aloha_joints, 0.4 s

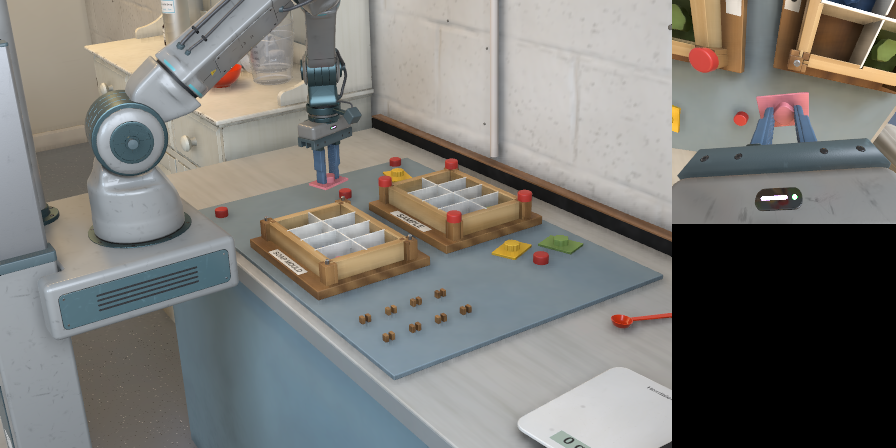R joints 10 51 45 106 -51 45 -43, 523 193 97, 1 1 -100, -96 -27 -1, 26. Torso joints 548. Base. Camera -344 -1344 742, 46 80 -39, 85 -52 -5
[0.181, 0.891, 0.782, 1.853, -0.890, 0.779, -0.754, 0.24, 0.548, 0.000, 0.000, 0.000]

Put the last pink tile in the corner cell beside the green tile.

[0.329, 0.738, 0.722, 2.096, -0.856, 0.630, -0.599, 0.15, 0.548, 0.000, 0.000, 0.000]
